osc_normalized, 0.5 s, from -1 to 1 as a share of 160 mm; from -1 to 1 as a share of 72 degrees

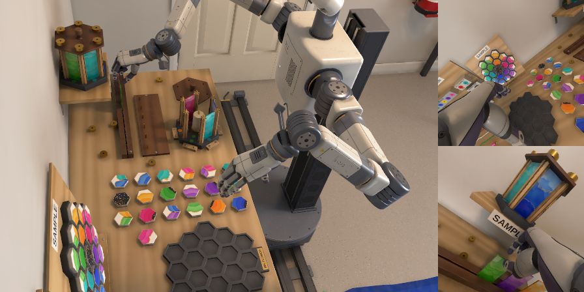R 700 -125 142, 37 -1 -93, 93 -2 37, 4, tips 15 33 124, 15 61 125, 6 44 75, -10 40 66, -22 39 60. L 429 499 308, 0 0 -100, -100 0 0, 96, tips 15 12 123, 21 -106 124, 4 -106 125, -13 -107 122, -28 -104 102. Base. Camera 732 1134 1197, -22 -64 -74, -97 21 11

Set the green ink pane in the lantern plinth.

[0.004, 0.001, -0.129, 0.001, 0.112, -0.001, 0.91, 0.000, 0.000, 0.000, 0.000, 0.000, 0.000, 0.000, 0.000, 0.000, 0.000, 0.000, 0.000, 0.000, 0.000, 0.000, 0.000, 0.000, 0.000, 0.000, 0.000, 0.000, -1.00, 0.000, 0.000, 0.000, 0.000, 0.000, 0.000, 0.000, 0.000, 0.000, 0.000, 0.000, 0.000, 0.000, 0.000, 0.000, 0.000, 0.000, 0.000]
